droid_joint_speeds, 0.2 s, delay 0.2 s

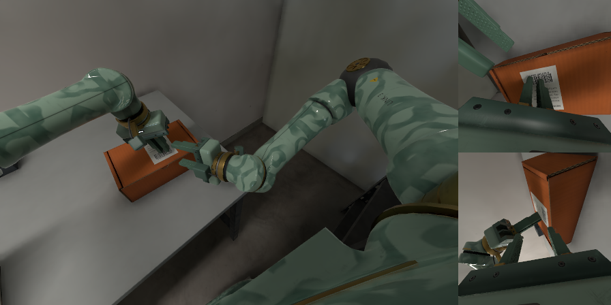R joints 96 44 -125 133 -11 -71 47, 493 -72 129, 81 55 -22, -24 -3 -97, 52. L joints 96 7 -90 71 117 -91 68, 563 -35 103, 2 -21 -98, 38 91 -19, 10. Torso joints 251. Base. Camera 171 -38 500, 55 -31 -78, -49 -87 0

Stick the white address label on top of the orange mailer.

[0.07, 0.09, 0.01, 0.14, 0.08, -0.01, -0.07, 0.45, 0.30, 0.50, 0.06, 0.56, 0.36, -0.26, 0.20, 0.46, 0.000, 0.000, 0.000, 0.00]
